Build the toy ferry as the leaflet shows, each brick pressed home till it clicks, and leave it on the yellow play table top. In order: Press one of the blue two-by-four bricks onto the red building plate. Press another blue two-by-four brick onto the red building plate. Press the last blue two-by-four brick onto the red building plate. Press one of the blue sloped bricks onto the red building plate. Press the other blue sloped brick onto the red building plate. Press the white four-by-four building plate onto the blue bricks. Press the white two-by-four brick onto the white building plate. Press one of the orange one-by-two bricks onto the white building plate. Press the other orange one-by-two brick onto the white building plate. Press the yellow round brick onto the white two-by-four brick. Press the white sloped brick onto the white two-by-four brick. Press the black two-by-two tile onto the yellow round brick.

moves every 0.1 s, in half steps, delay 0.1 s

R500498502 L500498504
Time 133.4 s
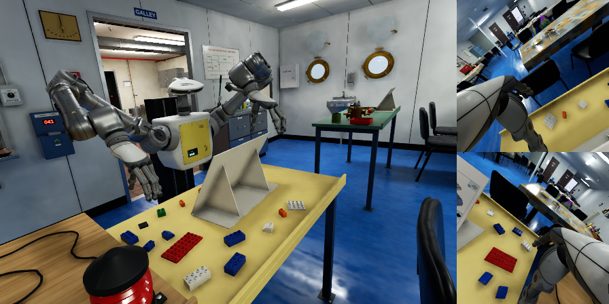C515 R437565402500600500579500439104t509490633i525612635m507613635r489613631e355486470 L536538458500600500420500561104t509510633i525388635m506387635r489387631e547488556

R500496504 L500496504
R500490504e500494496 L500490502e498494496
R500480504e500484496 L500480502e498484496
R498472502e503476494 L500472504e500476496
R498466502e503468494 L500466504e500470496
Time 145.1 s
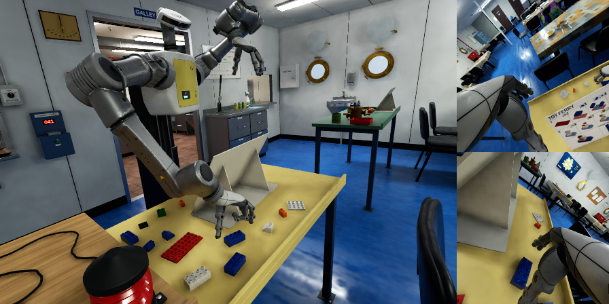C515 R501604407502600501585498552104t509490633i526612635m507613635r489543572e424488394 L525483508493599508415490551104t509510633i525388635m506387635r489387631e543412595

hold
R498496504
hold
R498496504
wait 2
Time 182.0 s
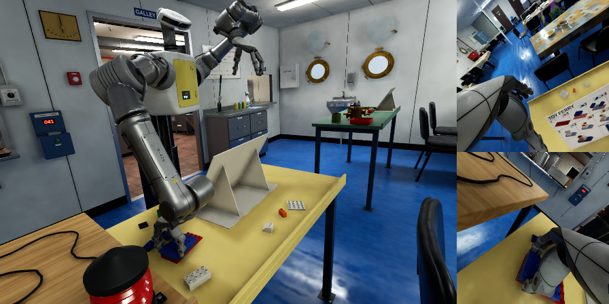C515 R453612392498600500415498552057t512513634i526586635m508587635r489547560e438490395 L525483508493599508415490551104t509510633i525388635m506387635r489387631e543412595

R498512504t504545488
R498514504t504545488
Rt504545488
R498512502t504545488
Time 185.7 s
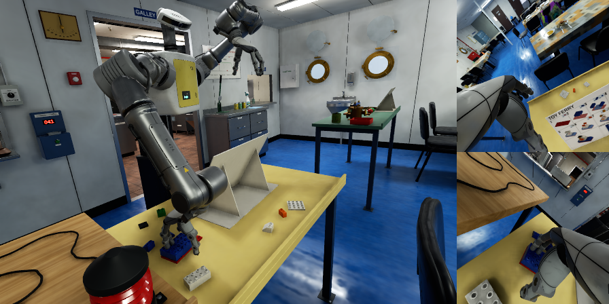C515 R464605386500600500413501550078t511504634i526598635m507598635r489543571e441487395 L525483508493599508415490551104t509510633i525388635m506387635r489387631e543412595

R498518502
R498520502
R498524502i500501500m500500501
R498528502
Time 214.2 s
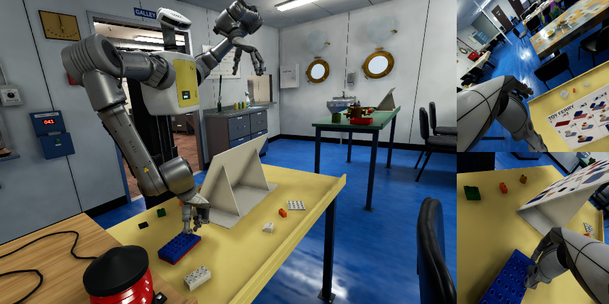C515 R468608409487597477549526583003t517537623i519565624m507547580r489544571e426477393 L525483508493599508415490551104t509510633i525388635m506387635r489387631e543412595

R496474500517500490500
R496480498515500490500
R498486500511500493500
R500492500
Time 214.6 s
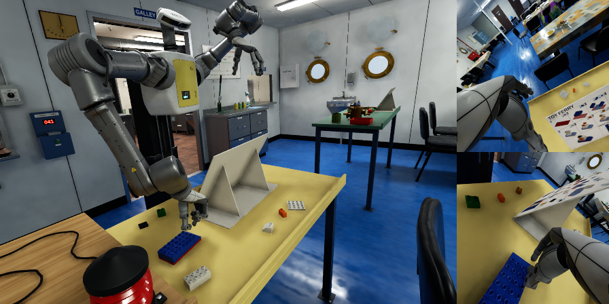C515 R467604409493599489550513585003t517537623i519565624m507547580r489544571e418476394 L525483508493599508415490551104t509510633i525388635m506387635r489387631e543412595

hold
hold
hold
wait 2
R487494507500496500500t500499500i500501500
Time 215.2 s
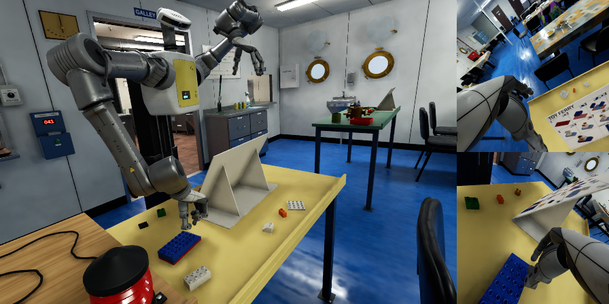C515 R468603409494599490551512585003t517537623i519565624m507547580r489544571e417476394 L525483508493599508415490551104t509510633i525388635m506387635r489387631e543412595

R473492511500492500500t499495500i499504500
R452494517498486500500t499492500i499508500
R433494523498478500500t498490500i498510500
R414496527498470500500t498489500i498511500
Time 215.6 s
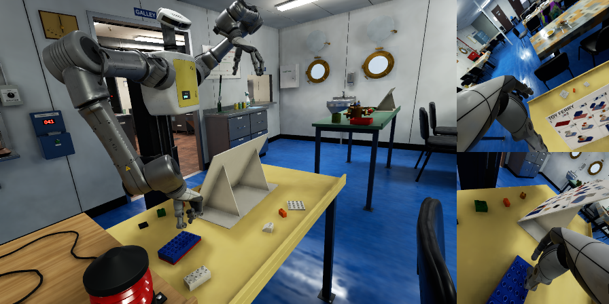C515 R462603411495599489545512588009t517533623i518569624m507547580r489544571e415475394 L525483508493599508415490551104t509510633i525388635m506387635r489387631e543412595

R402498531498464500500t499492499
R395498534498460502500
R396496530498456504500
R423498507500454504500t500499500
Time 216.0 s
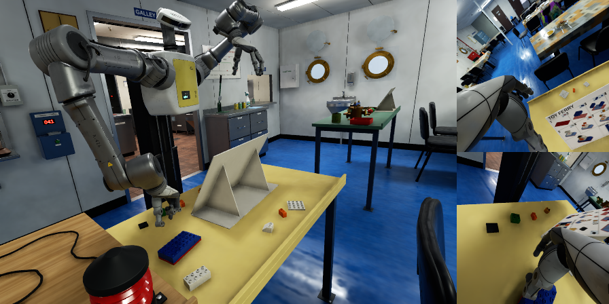C515 R442602417498599486521514597024t515522622i517579624m507547580r489544571e408470396 L525483508493599508415490551104t509510633i525388635m506387635r489387631e543412595

R460498479500452504500e521496496
R515498455498450504500
R561498442498450504500
R581500439497452506500
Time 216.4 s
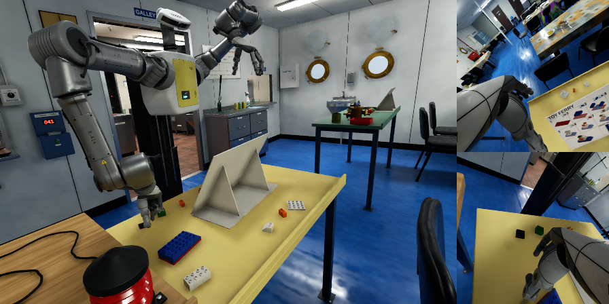C515 R434602414503599485486516598025t515522622i517580624m507547580r489544571e410469395 L525483508493599508415490551104t509510633i525388635m506387635r489387631e543412595

R585500439495450506500
R583498443495450506500
R583496443496450504500
R581496443496448504500
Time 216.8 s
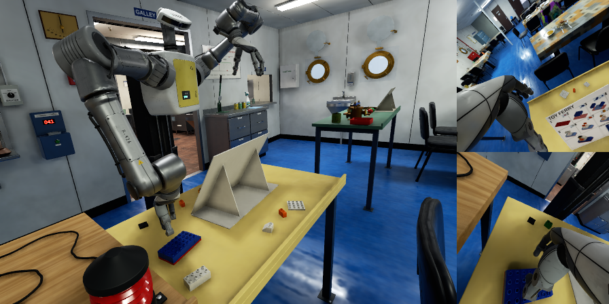C515 R451602401506599485451516585025t515521622i517580624m507547580r489544571e424474393 L525483508493599508415490551104t509510633i525388635m506387635r489387631e543412595

R581498445495448506500
R586498451495448506500e591524510
R589496458495448506500
R593496474493448505500
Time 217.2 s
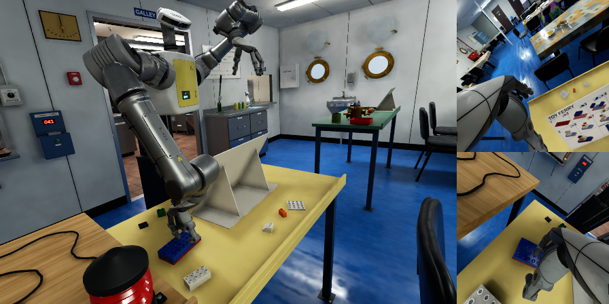C515 R467602389509599486421515560025t515521622i517580624m507547580r489544571e440479394 L525483508493599508415490551104t509510633i525388635m506387635r489387631e543412595

R595496497493448505500
R593496519495448506500
R588496538495448506500
R582496554495448506500
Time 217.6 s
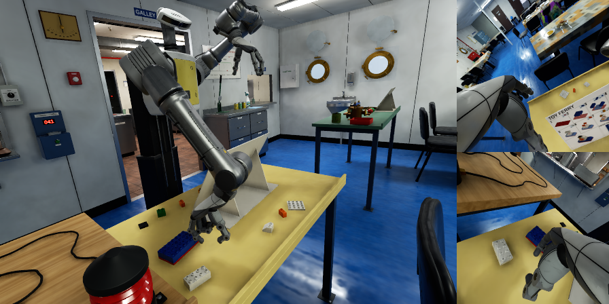C515 R487602387510599488404513525025t515521622i517580624m507547580r489544571e458483398 L525483508493599508415490551104t509510633i525388635m506387635r489387631e543412595

R575496565495448507500
R573496569495448507500
R571496570497450506500
R571496568497450506500e583504552
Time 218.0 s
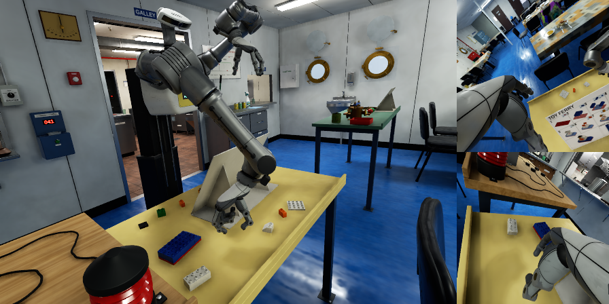C515 R503602399509599490401508486025t515521622i517580624m507547580r489544571e474483406 L525483508493599508415490551104t509510633i525388635m506387635r489387631e543412595

R571496570497450508500
R571496570497450508500
R573498571497450508500
R574498573497452508500
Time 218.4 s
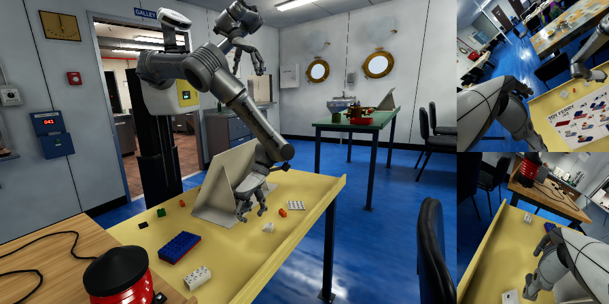C515 R519602414508599492413503450025t515521622i517580624m507547580r489544571e490483417 L525483508493599508415490551104t509510633i525388635m506387635r489387631e543412595

R574498575497452508500
R574498575497452508500
R576498577497454508500
R580496579499454508500
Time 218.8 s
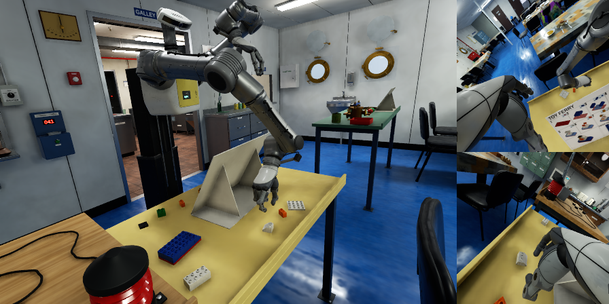C515 R533602427505600492434497425025t515521622i517580624m507547580r489544571e504486431 L525483508493599508415490551104t509510633i525388635m506387635r489387631e543412595

R580498579499456508500
R578500577497460506500
R572502573498464504500
R560506559500472504500
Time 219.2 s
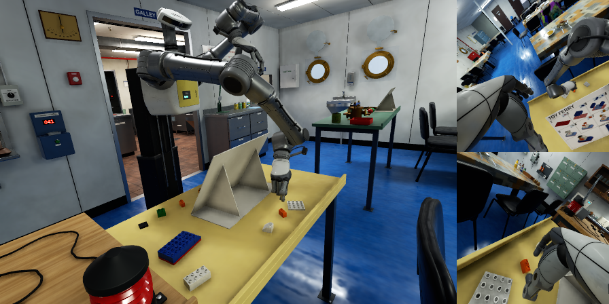C515 R553602446500600492466492406025t515521622i517580624m507547580r489544571e514489448 L525483508493599508415490551104t509510633i525388635m506387635r489387631e543412595

R545512545500478502500
R527516529500486500500
R514516516500492500500
R505512507
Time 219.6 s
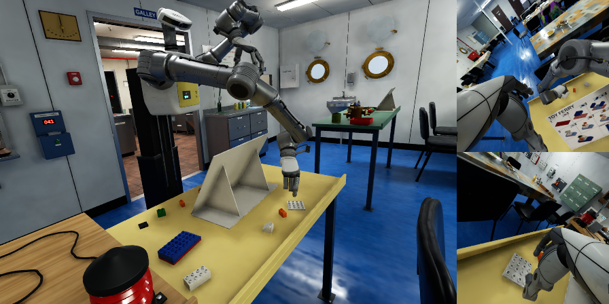C515 R563605456498600491482491402025t515521622i517580624m507547580r489544571e517494459 L525483509493599508415490551104t509510633i525388635m506387635r489387631e543412595

R500506502
R498502500
hold
hold
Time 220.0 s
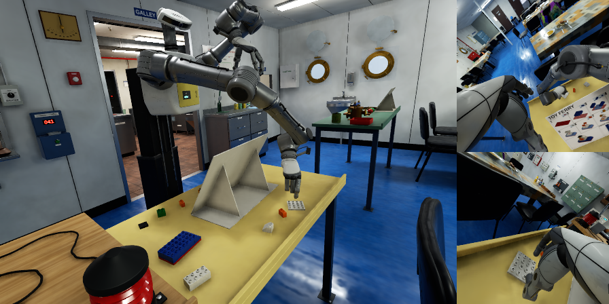C515 R564607457498600491484491402025t515521622i517580624m507547580r489544571e517496461 L525483508493599508415490551104t509510633i525388635m506387635r489387631e543412595

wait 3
R496498500
hold
hold
R498496500
hold
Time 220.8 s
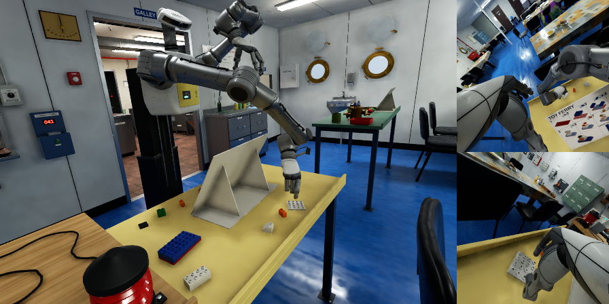C515 R564607457498600491484491402025t515521622i517580624m507547580r489544571e517496460 L525483508493599508415490551104t509510633i525388635m506387635r489387631e543412595

hold
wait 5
R500506500500498500500
R502514500500498498500
R502524502
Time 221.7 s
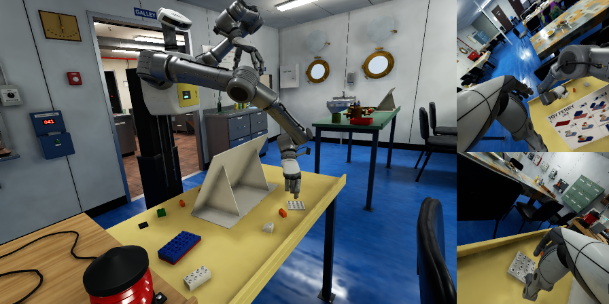C515 R564608457498600491484491402025t515521622i517580624m507547580r489544571e517496461 L525483508493599508415490551104t509510633i525388635m506387635r489387631e543412595

R500530502
R498528502
R498520500
R496514502
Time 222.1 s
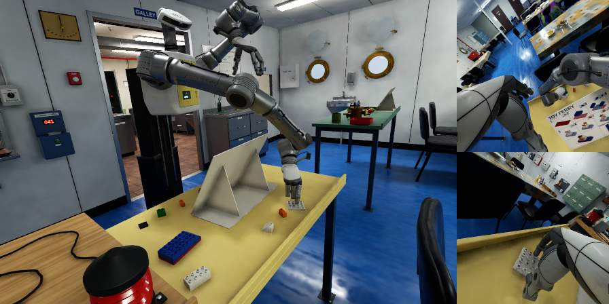C515 R565614457499600491484491402025t515521622i517580624m507547580r489544571e516502463 L525483508493599508415490551104t509510633i525388635m506387635r489387631e543412595

R498506500
R498502500
hold
hold
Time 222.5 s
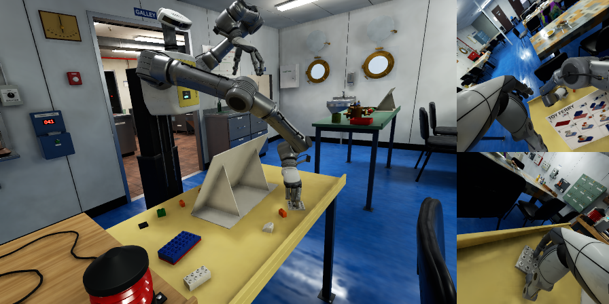C515 R565616457499600491485491402025t515521622i517580624m507547580r489544571e516504464 L525483508493599508415490551104t509510633i525388635m506387635r489387631e543412595

Rt500502500i500498500
Rt501505500i501495500
hold
Rt501504500i501495500
Rt500501500i500499500
Rt500503499i500496498m500500498r500500499
Rt500505499i500495498m500500496r500500497
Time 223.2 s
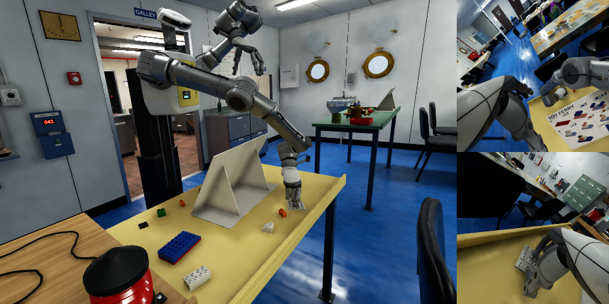C515 R565616457499600491485491402021t515525622i517576624m507547580r489544571e516504464 L525483508493599508415490551104t509510633i525388635m506387635r489387631e543412595

Ri501494498
Rt500504499i500495499m500500497r500500497
Rt500504499m500500497r500500497
Rt500505499m500500497r500500497
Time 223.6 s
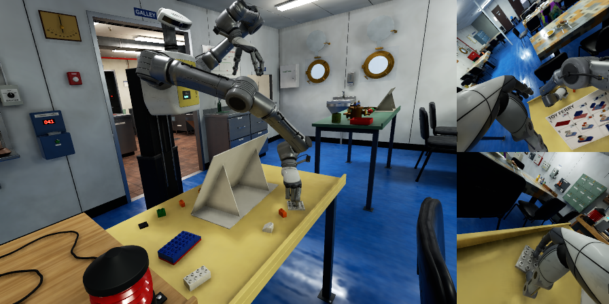C515 R565616457499600491485491402020t515525622i517576623m507547576r489544567e516504464 L525483508493599508415490551104t509510633i525388635m506387635r489387631e543412595

R498496502t500505499i501495499m500500497r500500497
R498484502t500505499m500500497r500501497
R498466500t500505499m500500497
R496444498500506500500t500505499m500501498
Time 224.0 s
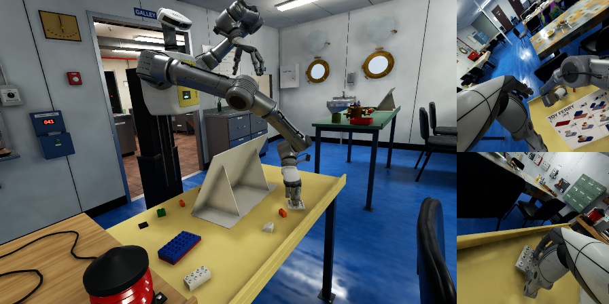C515 R565614457499600491485491402020t515525622i517576624m507547572r489544564e516503464 L526483508493599508415490551104t509510633i525388635m506387635r489387631e543412595

R490426497500514500500t500505499m500501498r500501499
R483410492500524500500
R474400485502534502500
R464394480502542502500e495426457
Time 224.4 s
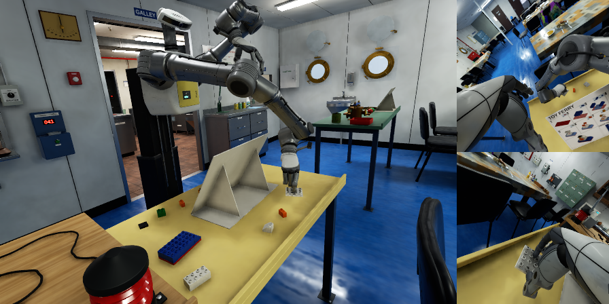C515 R563600456499600491475491404021t515525622i518576624m507548570r489545562e517491457 L525483508493599508415490551104t509510633i525388635m506387635r489387631e543412595

R458392477500546502500e489430454
R458394477500548502500e481436452
R458398479502550502500
R460398479502550504500
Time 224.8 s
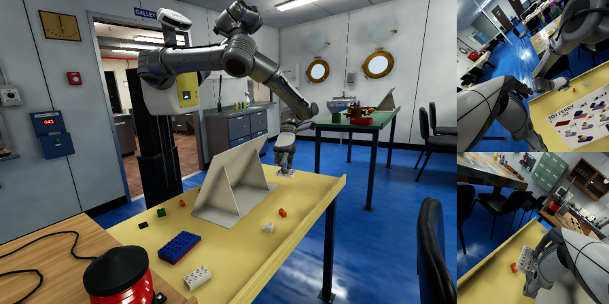C515 R554575451497600493442492419020t515525622i518575624m507548569r489545562e515474446 L525483508493599508415490551104t509510633i525388635m506387635r489387631e543412595

R460402477500550504500
R460404477500552502500
R460406477502554502500
R454412477502554502500
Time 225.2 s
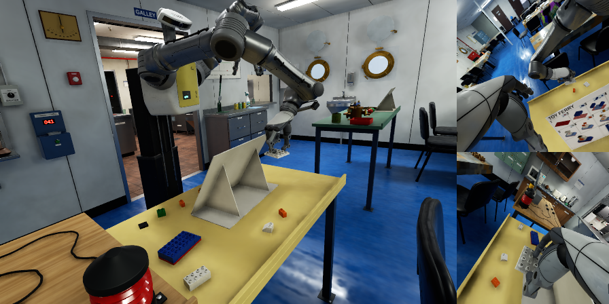C515 R546555446494600495416492446020t515525622i518575624m507548569r489545562e507462435 L525483508493599508415490551104t509510633i525388635m506387635r489387631e543412595

R449416472500554502500
R437430467500554502500
R430442462502554502500
R422460459502556502500e426480441
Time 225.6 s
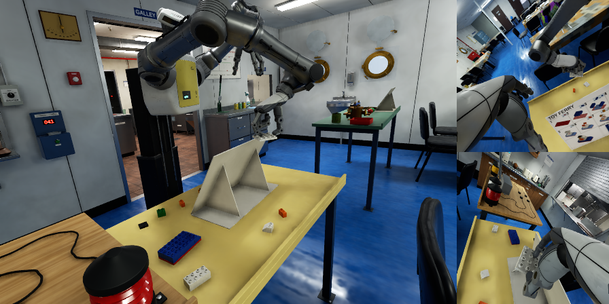C515 R534538439493600498402493483020t515525622i518575624m507548569r489545562e495453423 L525483508493599508415490551104t509510633i525388635m506387635r489387631e543412595

R419474455502556502500
R417486454502554502500
R415494454502554502500
R415498454500556502500
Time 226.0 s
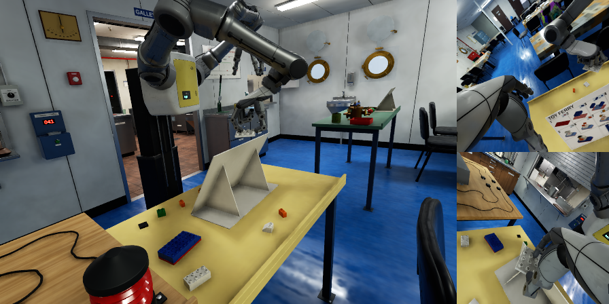C515 R517534430493600502403492523020t515525622i518575624m507548569r489545562e476449409 L525483508493599508415490551104t509510633i525388635m506387635r489387631e543412595

R413498454500556502500
R412500456502554502500
R414504456502554500500
R416514456500554500500
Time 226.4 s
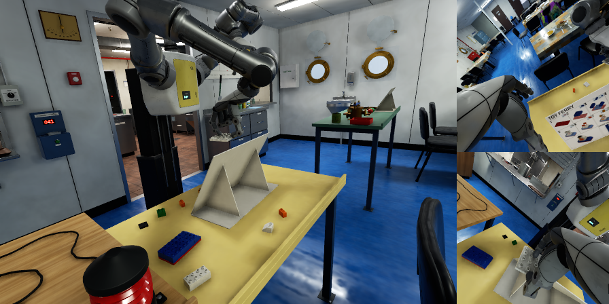C515 R498534420493600505420492560020t515525622i518575624m507548569r489545562e453449400 L525483508493599508415490551104t509510633i525388635m506387635r489387631e543412595

R418524459500554502500e407504487
R424540461502552502500e420506493
R431556466500552500500
R443570471500552500500
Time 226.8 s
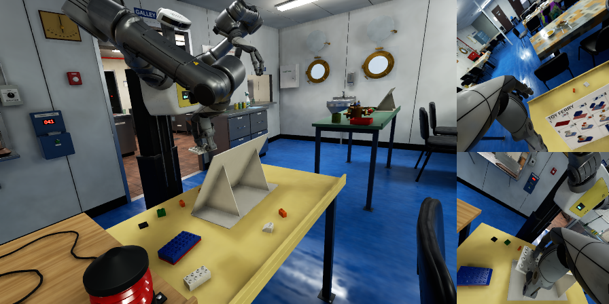C515 R482541410495600507450491586020t516525622i518575624m507548569r489545562e431450396 L525483508493599508415490551104t509510633i525388635m506387635r489387631e543412595

R448578476500552500500
R454586479498550498500
R458590479498550498500
R460592479498550498500
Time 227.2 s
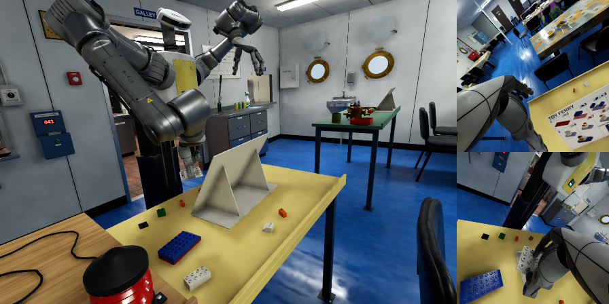C515 R471560405498600509487491599020t516525622i518575624m507548569r489545562e421454396 L525483508493599508415490551104t509510633i525388635m506387635r489387631e543412595

R460596481498548498500
R458598481498546498500
R456598479498546498500
R458598481498542498500
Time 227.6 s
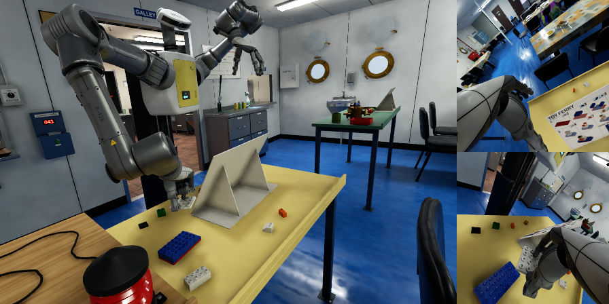C515 R462581400500600509523491597020t516525622i518575624m507548569r489545562e418462395 L525483508493599508415490551104t509510633i525388635m506387635r489387631e543412596

R462592484496536498500
R471578489496530498500
R481562494496522498500
R490544499498514498500
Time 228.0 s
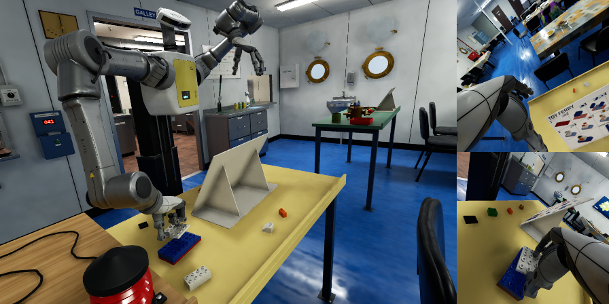C515 R455600396502600509547491588020t516525622i518575624m507548569r489545562e417474394 L525483508493599508415490551104t509510633i525388635m506387635r489387631e543412596

R496528502498508498500
R500514504
R500506504
hold
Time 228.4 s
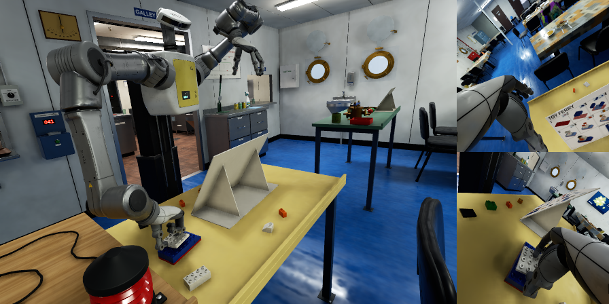C515 R454605395504600508552491585020t516525622i518575624m507548569r489545562e417479394 L525483508493599508415490551104t509510633i525388635m506387635r489387631e543412596

hold
R500498504
hold
hold
R500498502
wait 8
Rt501506499
R500498504
hold
hold
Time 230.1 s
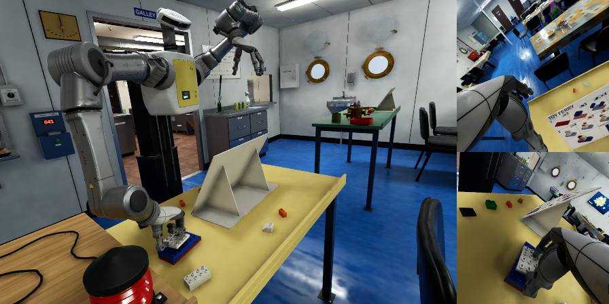C515 R454606395504600508552492585020t516525622i518576624m507548569r489545562e417480394 L525483508493599508415490551104t509510633i525388635m506387635r489387631e543412595

hold
R500498504502508502500
R500498504505514507500
R498500502507514509500
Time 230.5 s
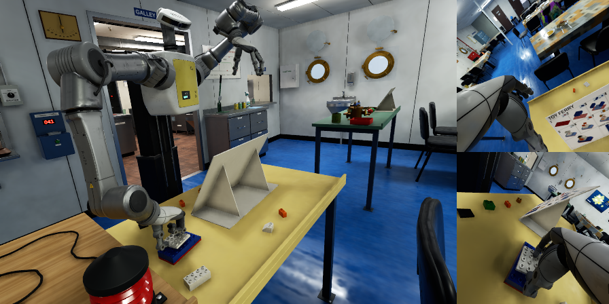C515 R454606396503600509555491583020t516525622i518576624m507548569r489545562e417480394 L525483508493599508415490551104t509510633i525388635m506387635r489387631e543412595

R498502502505512509500
R498506502502508504500
R498506502
R498506504500500500500
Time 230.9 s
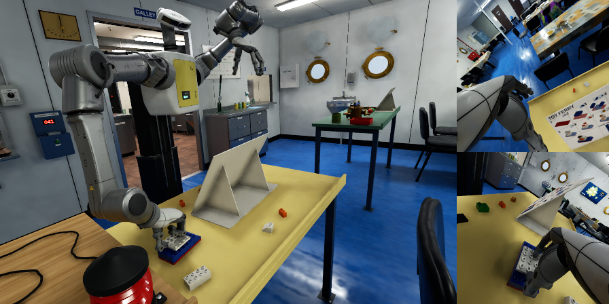C515 R454607396499599512561491579020t516525622i518576624m507548569r489545562e418481394 L525483508493599508415490551104t509510633i525388635m506387635r489387631e543412595

R500506504
R500506504
R502506504
R502506502
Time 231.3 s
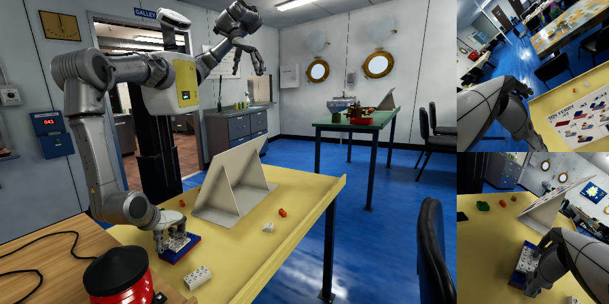C515 R454609396499599512561491579020t516525622i518576624m507548569r489545562e418483394 L525483508493599508415490551104t509510633i525388635m506387635r489387631e543412595

R502508502
R500508502
hold
R500504502
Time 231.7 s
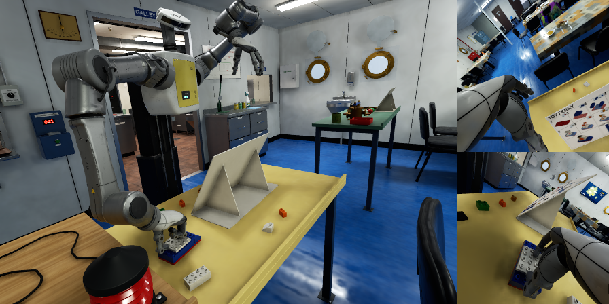C515 R454609396499599512561491579020t516525622i518576623m507548569r489545562e419484394 L525483508493599508415490551104t509510633i525388635m506387635r489387631e543412595

R500500502
hold
hold
hold
R500498502
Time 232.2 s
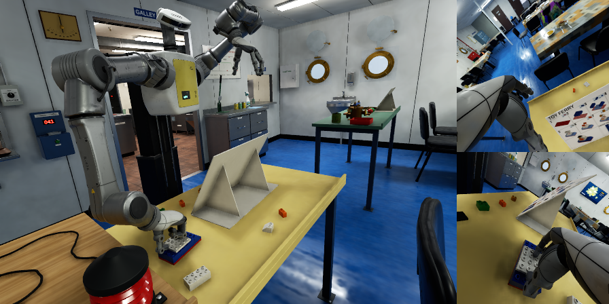C515 R454609396499599512561491579020t516525622i518576623m507548569r489545562e418483394 L525483508493599508415490551104t509510633i525388635m506387635r489387631e543412595

R498496504
R498494504
R498490502
R500490502
R500492502
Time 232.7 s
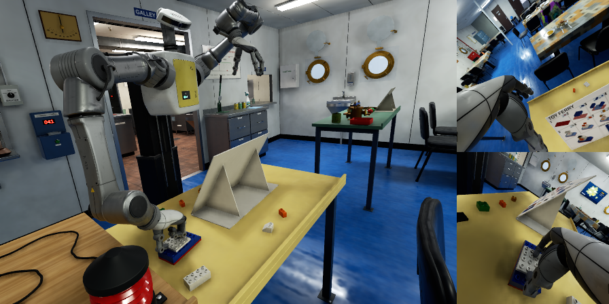C515 R454608396499599512561491579020t516526622i518576624m507548569r489545562e418482394 L525483508493599508415490551104t509510633i525388635m506387635r489387631e543412595

hold
hold
hold
hold
hold
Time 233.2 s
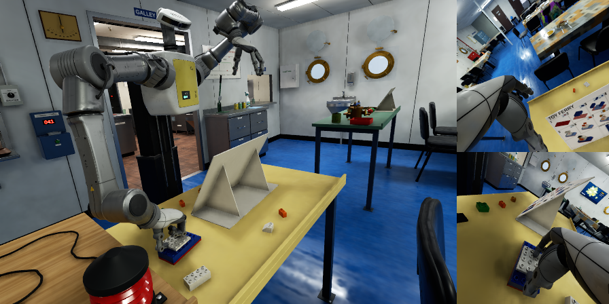C515 R454607396499599512561491579020t516526622i518576624m507548569r489545562e418482394 L525483508493599508415490551104t509510633i525388635m506387635r489387631e543412595

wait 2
R498500502500500498500
R496504500
R498504500
R500502502
R502502504
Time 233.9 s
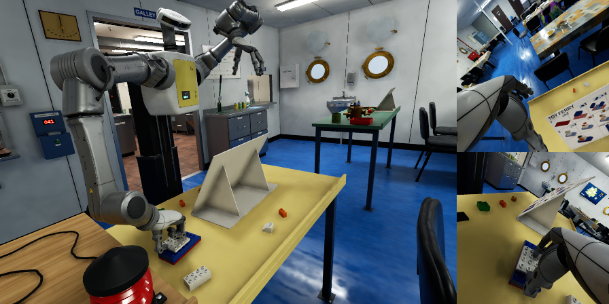C515 R454608396499599512561491579020t516526622i518576624m507548569r489545562e418483394 L525483508493599508415490551104t509510633i525388635m506387635r489387631e543412595

R502504504
R502506502t502505499i500495499
R500508502
R500508502t502505499
